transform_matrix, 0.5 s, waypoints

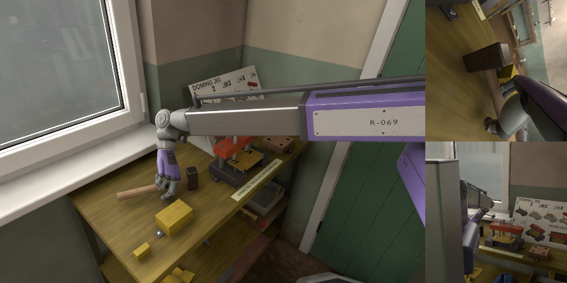R 767 6 782, 36 33 -87, -79 60 -11, 41, tips 15 20 122, 24 76 123, 6 75 123, -8 31 77, -18 32 69. Base. Camera 438 526 1367, 25 -80 -55, -95 -31 3
matrix: -0.486 -0.795 0.363 0.767 -0.732 0.597 0.328 0.006 -0.478 -0.106 -0.872 0.782; gripper: 0.041; thumb: 0.015 0.020 0.122; index: 0.024 0.076 0.123; middle: 0.006 0.075 0.123; ring: -0.008 0.031 0.077; little: -0.018 0.032 0.069
base: 0.000 0.000 0.000

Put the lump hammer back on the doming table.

matrix: -0.486 -0.795 0.363 0.767 -0.732 0.597 0.328 0.006 -0.478 -0.106 -0.872 0.799; gripper: 0.040; index: 0.024 0.075 0.123; ring: -0.008 0.031 0.078; little: -0.018 0.032 0.071
